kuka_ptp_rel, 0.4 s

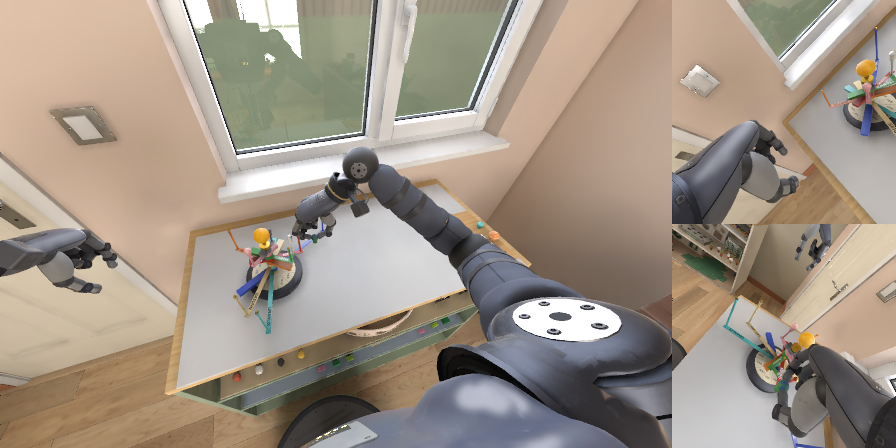R joints 42 40 -30 111 78 -87 -23, 481 -146 188, 0 2 -100, 32 95 2, 5, tips 17 32 106, 18 60 108, 7 45 63, -10 43 56, -22 42 51. L joints 53 60 -34 122 67 -84 28, 501 252 270, 2 -1 -100, -94 33 -2, 20, tips 15 -22 125, 15 -72 126, 6 -43 74, -10 -40 66, -21 -39 60. Torso joints 711. Base. Head -26 46. Camera 123 -35 624, 63 -30 -72, -43 -90 0

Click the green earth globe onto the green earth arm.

R: PTP_REL {A1 4.00, A2 -6.79, A3 -4.93, A4 -4.30, A5 -3.50, A6 -0.15, A7 0.77}
R: GRIP(0.0)
L: PTP_REL {A1 0.08, A2 -0.10, A3 -0.05, A4 0.03, A5 -0.07, A6 -0.10, A7 0.07}
L: GRIP(20.2)
